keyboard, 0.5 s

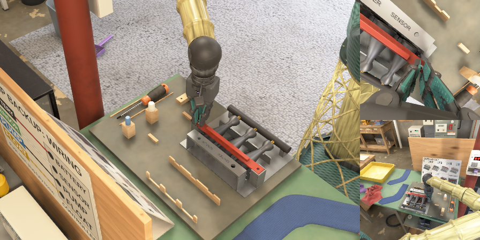R 71 1011 996, 0 100 1, -90 -1 44, 10. Camera 1108, 1 72 70, 100 -1 0

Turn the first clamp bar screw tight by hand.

> d5 s8 e53 x10
